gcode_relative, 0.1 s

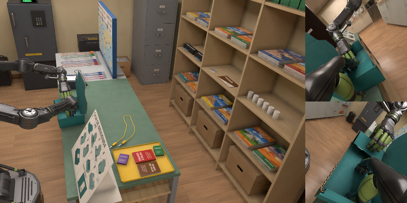R 533 -38 867, 1 1 -100, -3 100 1, 66, tips 18 4 124, 21 86 125, 5 84 125, -12 87 121, -27 90 109. L 515 129 909, 0 -25 -97, -7 96 -25, 68, tips 15 -7 124, 21 -89 125, 5 -90 125, -12 -88 122, -28 -89 109. Base. Camera 480 -1515 1899, 35 78 -52, 93 -36 7

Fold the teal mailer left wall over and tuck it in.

T1 G91 G1 X0.0 Y0.0 Z0.0 A0.0 B0.0 C0.0 S64.5
T2 G91 G1 X0.2 Y-0.4 Z-0.5 A0.0 B0.0 C0.0 S67.2
